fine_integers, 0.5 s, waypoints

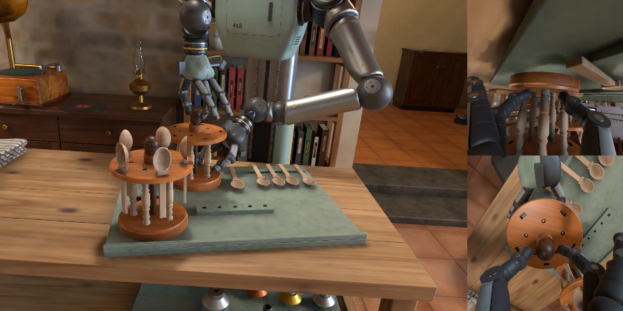R 544 17 213, -1 2 -100, 35 94 1, 40, tips 0 -30 145, 23 102 129, 0 28 146, -23 102 129. L 495 36 50, 77 -28 -57, 35 93 1, 44, tips 0 32 145, 23 -99 132, 0 -30 146, -23 -103 129. Base. Camera 1376 484 451, -86 -36 -35, -41 91 6
54384,1703,21257,-5488,-30759,-256,4037,0,-3018,14471,2303,10200,12901,0,2789,14629,-2303,10199,12901,49494,3578,5016,4009,21525,-1935,4436,0,3168,14485,2303,-9947,13196,0,-3038,14638,-2303,-10265,12890,0,0,0

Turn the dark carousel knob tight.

54186,1673,21268,11764,-28996,-334,4026,0,-2989,14470,2303,10208,12890,0,2772,14620,-2303,10208,12891,49343,3590,4644,4213,21563,-1917,4302,0,3167,14531,2303,-10277,12883,0,-3001,14726,-2303,-10267,12980,-15,-49,-3
